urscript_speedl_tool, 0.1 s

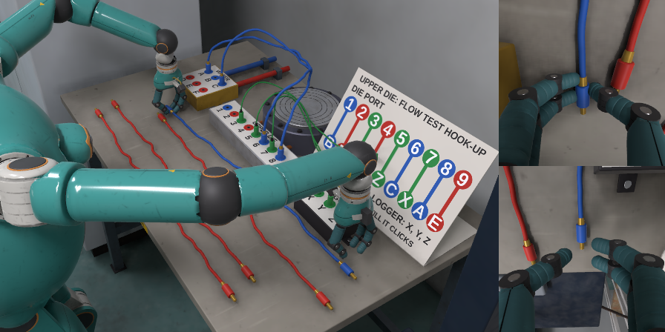R 215 892 793, 5 100 -6, 83 -1 55, 21, tips 0 -20 145, 12 19 146, -12 19 146. L -246 954 1422, -4 100 7, -81 1 -59, 8, tips 0 15 144, 12 -10 145, -12 -12 146. Base. Camera 1830, 0 64 77, 100 0 0

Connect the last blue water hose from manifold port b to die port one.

speedl(in_tool([0.041, -0.003, 0.071, 0.00, 0.00, 0.09]), a=5) # right
rq_move(212) # right
set_thumb([0.000, 0.000, 0.000]) # right
set_index([0.000, 0.000, 0.000]) # right
set_middle([0.000, 0.000, 0.000]) # right
speedl(in_tool([0.000, 0.000, 0.000, 0.00, 0.00, 0.00]), a=5) # left
rq_move(255) # left
set_thumb([0.000, 0.000, 0.000]) # left
set_index([0.000, 0.000, 0.000]) # left
set_middle([0.000, 0.000, 0.000]) # left
set_base([0.000, 0.000, 0.00])
